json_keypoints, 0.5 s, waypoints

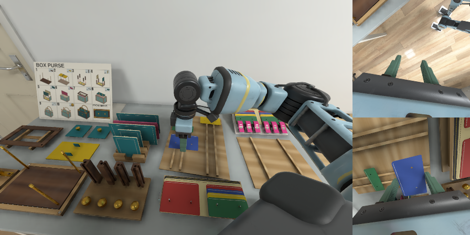R 479 -231 102, 0 -1 -100, -80 61 -1, 67. L 355 359 212, 0 -1 -100, -98 -18 0, 52. Base. Camera 207 -43 466, 68 -39 -62, -50 -87 0
{"right": {"points": [478.4, -229.6, 221.7, 513.4, -257.5, 102.1, 444.0, -204.5, 101.3]}, "left": {"points": [355.5, 359.9, 332.1, 320.1, 352.7, 212.2, 390.4, 365.8, 212.0]}, "base": [0.0, 0.0, 0.000]}

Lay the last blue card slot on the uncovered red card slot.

{"right": {"points": [375.2, -157.8, 221.0, 408.8, -183.4, 101.0, 340.3, -133.8, 101.0]}, "left": {"points": [355.4, 360.0, 331.8, 320.1, 352.8, 211.9, 390.5, 366.0, 211.8]}, "base": [-0.1, -0.2, 0.000]}
